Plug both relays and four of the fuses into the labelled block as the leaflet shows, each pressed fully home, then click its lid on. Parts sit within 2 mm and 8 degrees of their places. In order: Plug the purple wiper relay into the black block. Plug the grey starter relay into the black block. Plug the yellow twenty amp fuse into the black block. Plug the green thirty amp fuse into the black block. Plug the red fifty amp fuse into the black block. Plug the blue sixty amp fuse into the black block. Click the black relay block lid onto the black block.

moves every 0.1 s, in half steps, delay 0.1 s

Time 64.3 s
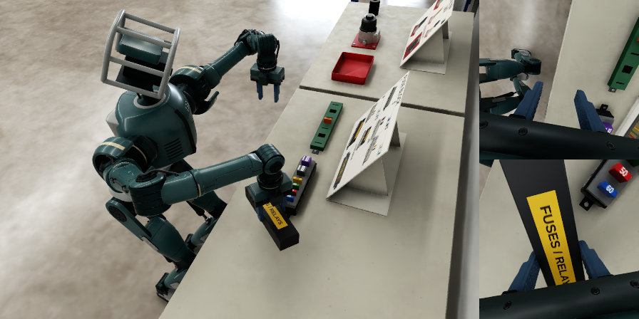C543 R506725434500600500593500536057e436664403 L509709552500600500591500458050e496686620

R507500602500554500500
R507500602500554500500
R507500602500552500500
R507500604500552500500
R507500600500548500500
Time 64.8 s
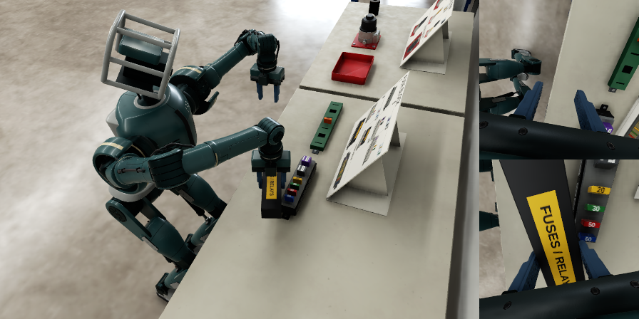C543 R508725462500600500599500488057e446658418 L509709552500600500591500458050e496686619

R505500594500542500500
R506502580500532500500
R504502562500520500500
R503500538502510498500
R500498516
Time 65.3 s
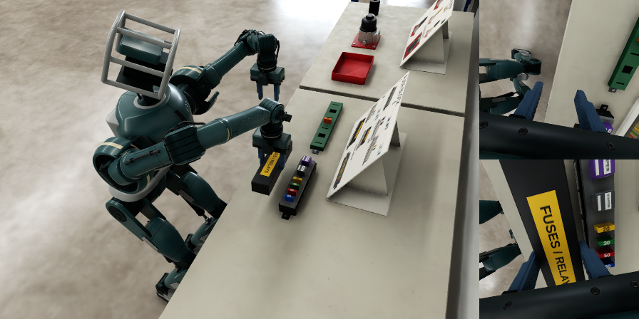C543 R509726484499600500591500459057e454655434 L509709552500600500591500458050e496686619

hold
hold
hold
R530498489
R559498478
R577500472500500502500
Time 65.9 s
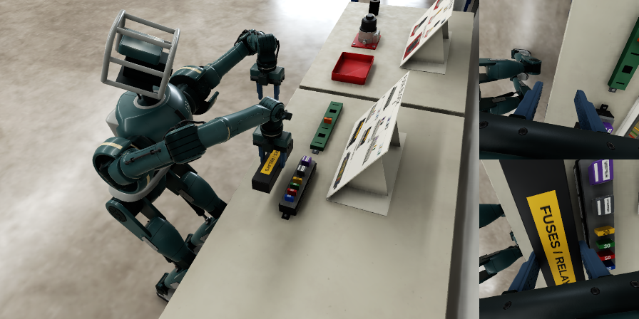C543 R512725484501600500591500458057e455656436 L509709552500600500591500458050e496686619

R579502470
R563516476
R544532483
R522536491
R508530498
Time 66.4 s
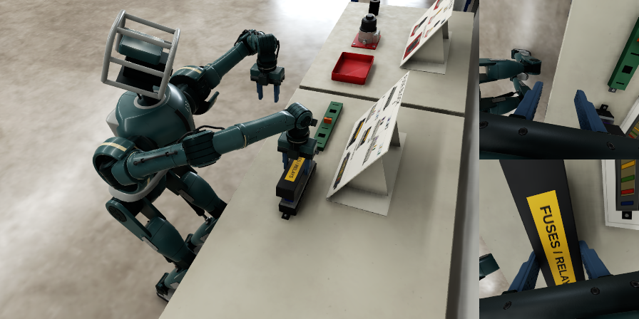C543 R529729477499600500591501458057e463666442 L509709552500600500591500458050e496686619

R500524500
R500522500
hold
R500504502
hold
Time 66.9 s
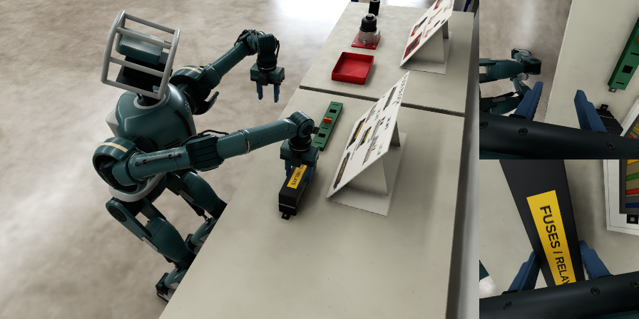C543 R530735477499600500591500458057e464669442 L509709552500600500591500458050e496686619

hold
R500508502
R500516502
R502518502
R502518502
R502518502
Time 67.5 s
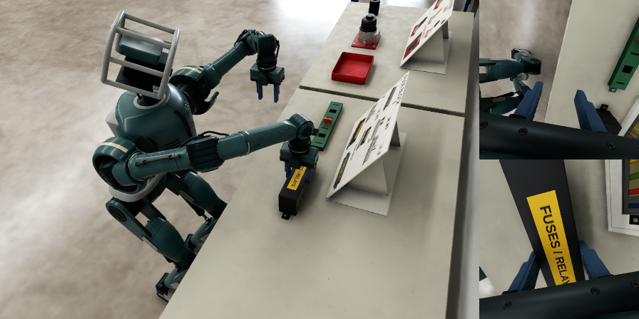C543 R530737477500600500591500458057e464669441 L509709552500600500591500458050e496686619

hold
R502504502
R502494502
R502492502
hold
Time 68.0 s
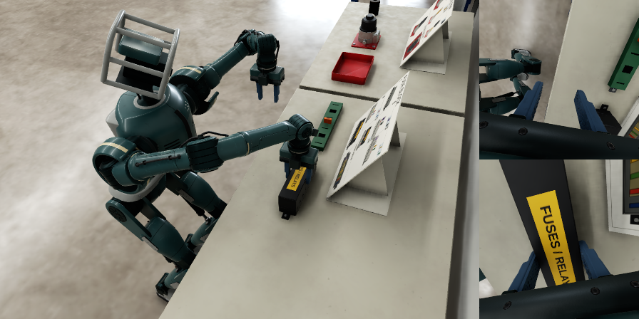C543 R529737476501600500591499458057e464669441 L509709552500600500591500458050e496686619

hold
hold
R500500500500500500500
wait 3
R500500500500500500510
R500500500500500500508
hold
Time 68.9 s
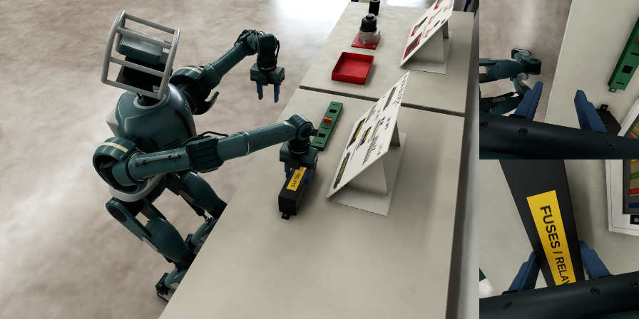C543 R529737476501600500591499458060e464669440 L509709552500600500591500458050e496686619

R500500500
R500498500500500500519
R500476502500500502500
R502448502
R492424506
R478414511
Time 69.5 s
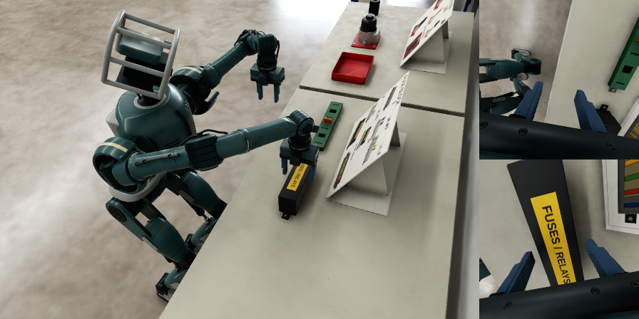C543 R530732477500600500591500458084e464667442 L509709552500600500591500458050e496686619

R460422517
R445440524
R447458522
R458470517
R476482511
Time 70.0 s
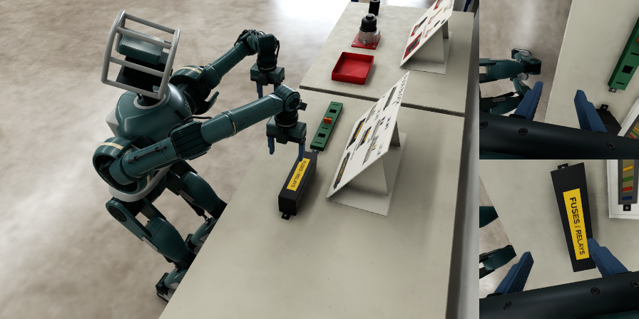C543 R519713482500600500591500458084e456655440 L509709552500600500591500458050e496686619

hold
hold
hold
hold
hold
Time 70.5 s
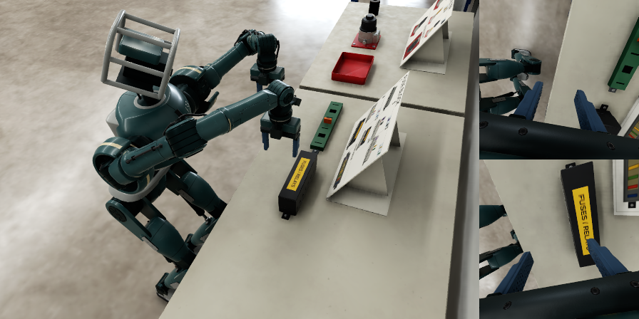C543 R516711483500600500591500458084e455653439 L509709552500600500591500458050e496686619

hold
hold
hold
hold
hold
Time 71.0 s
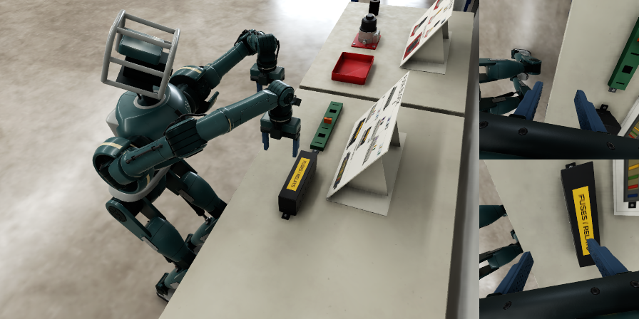C543 R516711483500600500591500458084e455654439 L509709552500600500591500458050e496686619

hold
hold
hold
hold
hold
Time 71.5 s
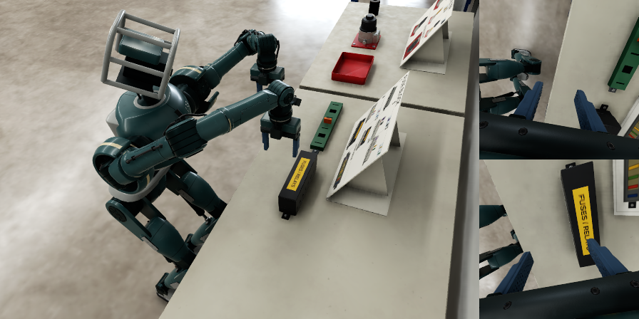C543 R516711483500600500591500458084e455654439 L509709552500600500591500458050e496686619

done
